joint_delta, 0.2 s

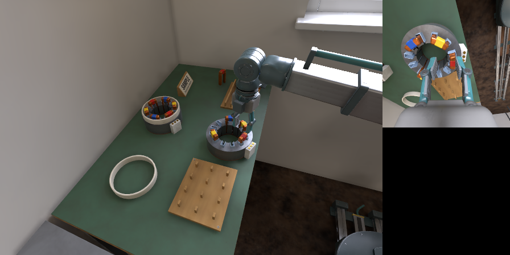R joints 7 96 117 117 0 -96 103, 735 -85 111, 0 0 -100, -94 34 0, 40. Torso joints 581. Base. Camera 664 434 620, 33 -63 -70, -92 -38 -9

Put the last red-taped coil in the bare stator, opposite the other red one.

R546501520520500499464500 B500500500
